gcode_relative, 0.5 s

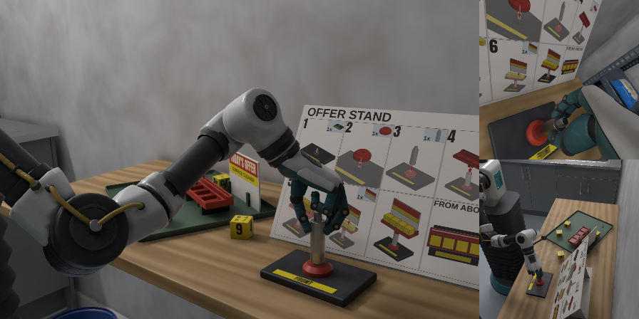R 495 -504 103, 1 1 -100, 62 -79 0, 17, tips 14 30 124, 24 63 125, 6 62 125, -10 41 57, -21 40 52. Base. Camera -181 -928 424, 73 64 -25, 65 -76 -4

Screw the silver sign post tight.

G91 G1 X0.5 Y-0.1 Z0.0 A0.2 B-0.1 C-54.0 S2.2
M100 (middle) 0.6 0.5 0.9
M100 (ring) -0.3 1.2 -0.6
M100 (little) -0.4 0.9 -0.7
